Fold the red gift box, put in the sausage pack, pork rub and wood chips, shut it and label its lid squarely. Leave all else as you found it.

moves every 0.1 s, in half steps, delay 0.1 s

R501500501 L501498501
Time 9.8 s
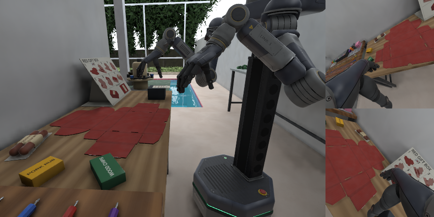C518 R482528476500600500404500471096t515488623i521606624m504606625r487607622l472604602e559531486 L528526391500600500596500529096t515512623i521394624m504394625r487393622l472396602e608524374

B501503498
B505511493
L501500501 B509522486
B514532479
B518541473
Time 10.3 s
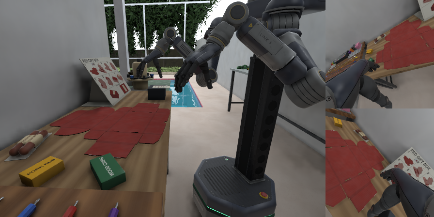C518 R482527474500600500404500473096t515488623i521606624m504606625r487607622l472604602e559531482 L525526387500600500597500526096t515512623i521394624m504394625r487393622l472396602e605524369

B522547467
B524553462
B525556460
B526559459
B527559459
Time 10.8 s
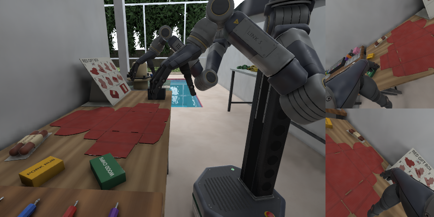C518 R475528461500600500401500487096t515488623i521606624m504606625r487607622l472604602e554531461 L506526369500600500599500513096t515512623i521394624m504394625r487393622l472396602e585524343

B526557460
B525553463
B522548467
B518541472
B514532477
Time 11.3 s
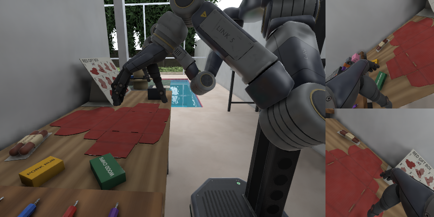C518 R467528449500600501400500501096t515488623i521606624m504606625r487607622l472604602e545531437 L485527354500600500600500499096t515512623i521394624m504394625r487393622l472396602e559524316

B510523484
B505513491
hold
R504498504
hold
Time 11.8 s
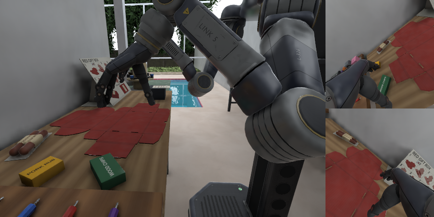C518 R465528447500600500400500505096t515488623i521606624m504606625r487607622l472604602e541531430 L479526351500600500600500494096t515512623i521394624m504394625r487393622l472396602e548524308

hold
hold
hold
hold
hold
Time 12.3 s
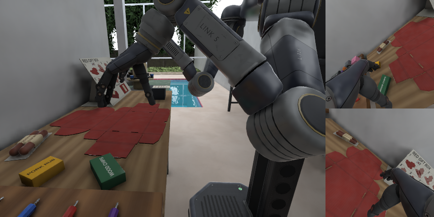C518 R464528447500600501400500505096t515488623i521606624m504606625r487607622l472604602e541531430 L479526351500600500600500494096t515512623i521394624m504394625r487393622l472396602e549525308

hold
R501498501
R499494499500500503500
R497490497501502504500e495506513
R495486494500504506500e492510524
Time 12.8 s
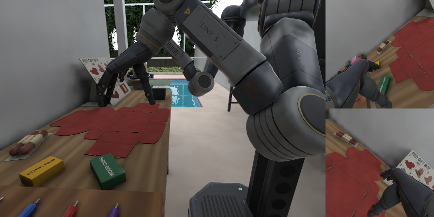C518 R464527446499600501400499505096t515488623i521606624m504606625r487607622l472604602e541531430 L479526351500600500600500494096t515512623i521394624m504394625r487393622l472396602e549525308

R493484493500504508500e491510528
R493482490500504508500e491512531
R495484483500504508500e490514537
R496488479500504508500e492514541
R501494475501504507500e493516545
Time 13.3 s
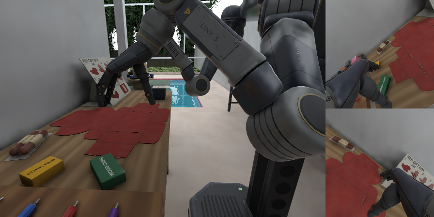C518 R462523443492600501401492509096t515488623i521606624m504606625r487607622l472604602e539534437 L479526351500600500600500494096t515512623i521394624m504394625r487393622l472396602e549525308

R504502472500504506500e496516548
R508512468e499516548
R512522466499502501500e500516550
R518532467499502499500e503516550
R524540467497502497500e506514547
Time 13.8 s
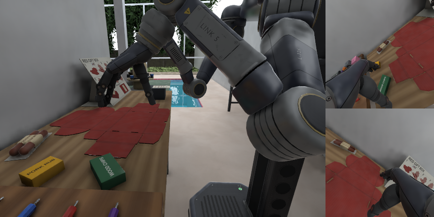C518 R463527434489599502401488512096t515488623i521606624m504606625r487607622l472604602e538539450 L479526351500600500600500494096t515512623i521394624m504394625r487393622l472396602e549525308

R526544470497502494500e507512543
R529546473499502493500e507510537
R530546477499502493500e508510534
R530544480499500493500e509508530
R529540484499500493500e508506526
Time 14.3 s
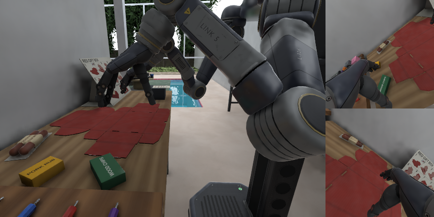C518 R471539426494600501401494514096t515488623i521606624m504606625r487607622l472604602e540542462 L479526351500600500600500494096t515512623i521394624m504394625r487393622l472396602e549525308

R524532488499502493500e507504519
R520524492e504502513
R513514496500500497500e503502509
R506506500499500499500
hold
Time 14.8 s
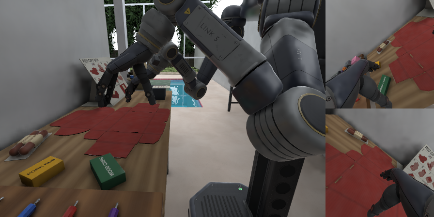C518 R476546423499600501401499515096t515488623i521606624m504606625r487607622l472604602e542543466 L479526351500600500600500494096t515512623i521394624m504394625r487393622l472396602e549525308

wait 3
R503498503
R504496504
hold
hold
R503532500 L480484514500498497500t500499500i500501500m500502500r500502500l500501501
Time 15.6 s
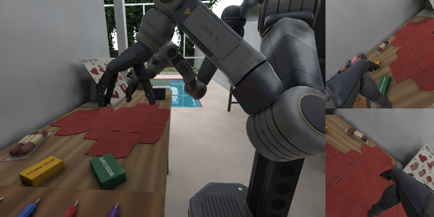C518 R476546423499600500401499515096t515488623i521606624m504606625r487607622l472604602e542543466 L479526351500600500600500494096t515512623i521394624m504394625r487393622l472396602e549525308

R503564500 L454472530500496494500t500490501i500510501m500510500r500510500l500507504
R501580501 L429478545499494493500t500488501i500513501m500512500r500512500l500508504
R501578501 L414492554500492492500t500485501i500513501m500512500r500512500l501508504
R501562501 L406500558500492492500t500487500i500512500m500512500r500512500l501508503e414454543
R503542500 L405502557500492492500t500496500i500499500m500503500r500506500e419452549
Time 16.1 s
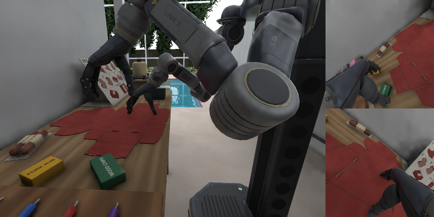C518 R476562423499600500401499515096t515488623i521606624m504606625r487607622l472604602e552548468 L465523360506600500600494499078t515499624i521408626m504406625r488406622l472404606e531515312

R504522502 L405504557500492492500t500489500i500505500m500503500r500506500l500507502e425454557
R507514502500500497500 L405506557500492492500t500497500i500503500m500503500l500506501e429456567
R514512503500498494500 L402506557500492492500t500497500i500503500m500505500r500504500e434454576
R525512504500494497500 L402506557499492493500t500499500m500501500e441452583
R534512504500494497500 L411510554500492494500t501482498i500508499m500504499e449452586
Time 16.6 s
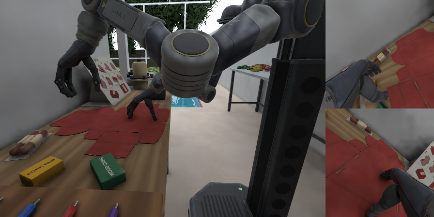C518 R476566423498600500401498515096t516489624i521606624m504608624r487607622l472604602e555549468 L439524375517599502598483506059t515489625i521415626m504414625r488415622l473415609e510502329

R537512504500494497500t499497499m500497501 L419516549500492494500t500501500i500502500m500502500e459452591
R535512502500494497500m500496502 L437528538500494497500i500501500
R535512502500492497500t499496499m500495502 L457542524500496497500
R537512504500492497500t498496499m500493502 L477536511
R537512504502492496500m500492502 Lt500501500
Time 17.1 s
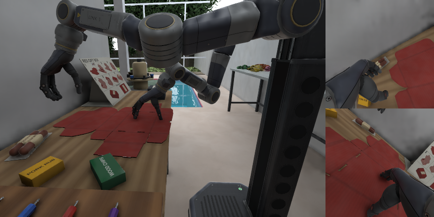C518 R483566424498600499400498509096t516489624i521606624m504611625r487607622l472604602e562551469 L419531387523597503597477512056t515488625i521418626m504417625r488417622l473415609e500492352

R530496502501494499500t498496499m500491502 L501502499
R523474501501498501500m500490502
R521464502501500513500t500499500m500492501
R530468505501500524500t501502501m500501499
R539474507501500533500m500504499
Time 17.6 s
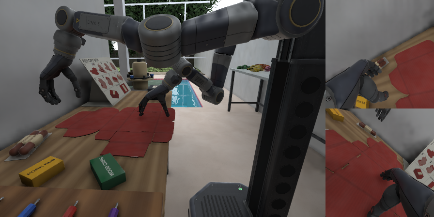C518 R490562424494600501400494506096t514485622i521606624m504601627r487607622l472604602e568552470 L418533387523597503597477512057t515489625i521418626m504417625r488417622l473415609e500492353

R544474508502500537500m500505499
R539476507503500533500t500501500
R531482504502500526500
R518490502501500516500
hold
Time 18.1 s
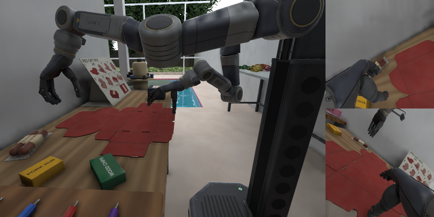C518 R498555426465594502406465505096t515488623i521606624m504606625r487607622l472604602e594552470 L418533387523597503597477512057t515489625i521418626m504417625r488417622l473415609e500492353

hold
hold
hold
hold
R501502499 L504496502
hold
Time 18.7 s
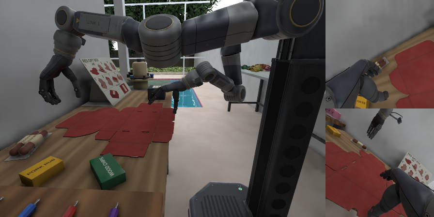C518 R499555426463593502407463505096t515488623i521606624m504606625r487607622l472604602e596551470 L418533387523597503597477512057t515489625i521418626m504417625r488417622l473415609e500492353

hold
hold
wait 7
B504502500
B512507500
B518512500
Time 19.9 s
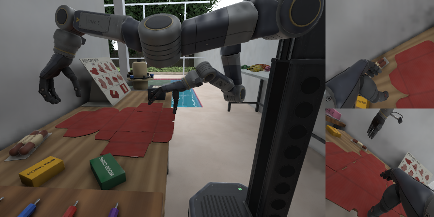C518 R498555426463593502407463505096t515488623i521606624m504606625r487607622l472604602e596551470 L418532387522597503597477512057t515489625i521418626m504417625r488417622l473415609e500492353

R494502497500500500500 L496504496 B517511500
hold
hold
hold
R510496505
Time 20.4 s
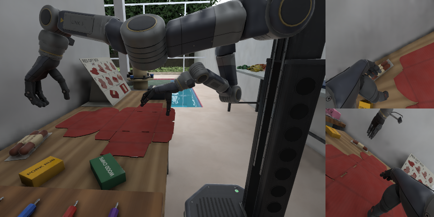C518 R492555422463593502407463505096t515488623i521606624m504606625r487607622l472604602e590551467 L411533383523597503597477512057t515489625i521418626m504417625r488417622l473415609e494492348

hold
hold
hold
hold
hold
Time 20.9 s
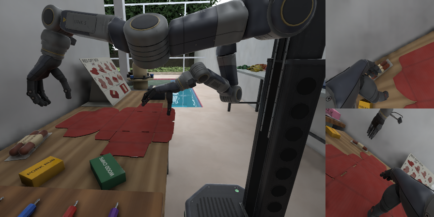C518 R492555422463593502407463505096t515488623i521606624m504606625r487607622l472604602e590551467 L411533384523597503597477512057t515489625i521418626m504417625r488417622l473415609e494492349

hold
hold
hold
hold
hold
hold
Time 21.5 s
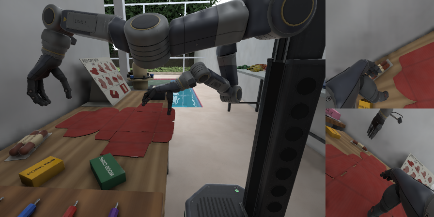C518 R492555422463593502407463505096t515488623i521606624m504606625r487607622l472604602e590551467 L412533384523597503597477512057t515489625i521418626m504417625r488417622l473415609e494492349

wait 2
R521504510500504500500
R538510519500508500500
R531518515
R514526506
R504530502500502500500
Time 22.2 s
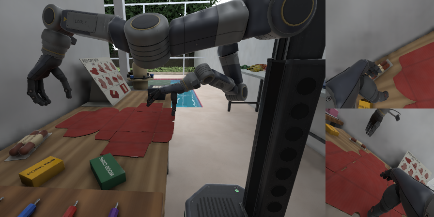C518 R497557425463593503408463508096t515488623i521606624m504606625r487607622l472604602e598549467 L412532384523597503597477512057t515489625i521418626m504417625r488417622l473415609e494492349

R501526501
R501516501
hold
Rt501500500
hold
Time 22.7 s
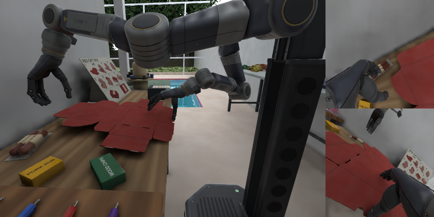C518 R498562425464593503407463509096t514488623i521606624m504606625r487607622l472604602e601548468 L412532384523597503597477512057t515489625i521418626m504417625r488417622l473415609e494492349

hold
hold
Rt501500500
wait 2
Rt502501500
Rt502502500
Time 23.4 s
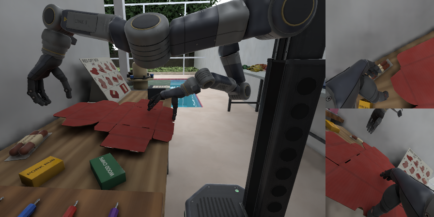C518 R498562425464593503407464509096t515488623i521606624m504606625r487607622l472604602e601548467 L412533384523597503597477512057t515489625i521418626m504417625r488417622l473415609e494492349

Rt502504501
R500506500
Rt502504501
hold
hold
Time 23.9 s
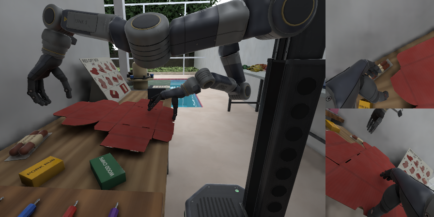C518 R498562425464593503407464509096t515488622i521606624m504606625r487607622l472604602e601548467 L412532384523597503597477512057t515489625i521418626m504417625r488417622l473415609e494492349

R499506501501500504500
Rt503503501
hold
hold
hold
